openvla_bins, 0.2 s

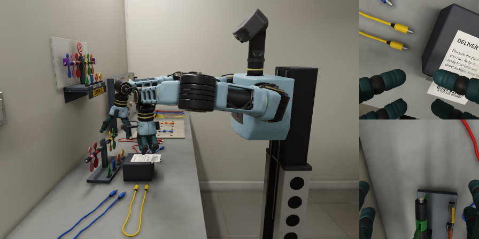R -308 61 1205, -21 95 24, 97 22 -3, 112, tips 19 -65 131, 19 65 131, -19 65 131, -19 -65 132. L -121 130 935, 1 97 24, -34 -22 91, 25, tips 19 21 109, 19 -20 109, -19 -20 109, -19 21 109. Base. Camera 470, 0 -97 -24

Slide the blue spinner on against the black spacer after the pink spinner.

128 120 126 128 128 128 209 128 136 128 128 121 128 128 121 128 128 135 128 127 130 135 128 128 128 57 128 128 128 128 128 128 128 128 128 128 128 128 128 128 128
